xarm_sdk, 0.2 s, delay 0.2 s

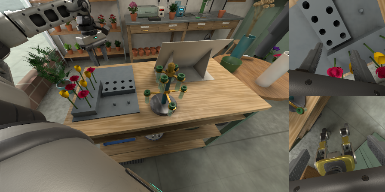R 327 -96 422, 0 0 -100, 0 -100 0, 110. L 410 461 222, 0 -10 -100, -100 4 0, 53. Base. Head 30 48. Camera 108 39 485, 58 33 -74, 50 -87 0
right.set_servo_cartesian([327.2, -96.1, 422.4, -179.9, 0.0, -0.1])
right.set_gripper_position(850)
left.set_servo_cartesian([410.2, 460.8, 221.7, 180.0, -5.6, -92.5])
left.set_gripper_position(410)
base.move(0.0, 0.0, 0.0)
head.move(30.0, 48.0)

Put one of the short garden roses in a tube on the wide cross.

right.set_servo_cartesian([327.3, -96.2, 422.4, -179.9, 0.0, 0.0])
left.set_servo_cartesian([395.9, 548.5, 195.7, 180.2, -0.5, -94.5])
base.move(-0.1, 0.0, 0.0)
